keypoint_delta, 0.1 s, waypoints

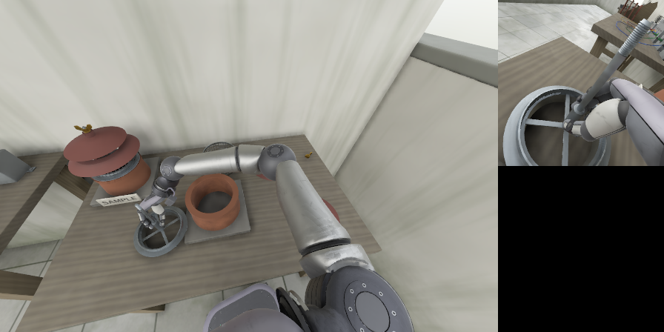R -296 517 213, 7 92 -40, -98 0 -19, 16, tips 13 23 105, 17 53 105, 4 52 105, -11 52 102. Base. Camera 586, 0 75 66, 100 0 0

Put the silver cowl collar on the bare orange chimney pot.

R500500501491499497509499500t500504500i500495500m499496500r500493500 B500500500
